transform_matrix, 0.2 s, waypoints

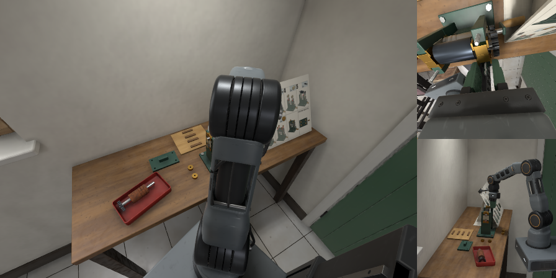R 288 -349 955, 0 0 -100, -31 -95 0, 24. Base. Head -45 46. Camera -3 109 1443, 49 -49 -72, -71 -70 0
matrix: 0.949 -0.315 0.000 0.288 -0.315 -0.949 -0.002 -0.349 0.001 0.002 -1.000 0.955; gripper: 0.024
base: 0.000 0.000 0.000
head: -0.790 0.801

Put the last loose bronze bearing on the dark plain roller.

matrix: 0.949 -0.317 -0.003 0.287 -0.317 -0.949 0.006 -0.348 -0.005 -0.005 -1.000 0.947; gripper: 0.000
base: 0.000 0.000 0.001
head: -0.781 0.800
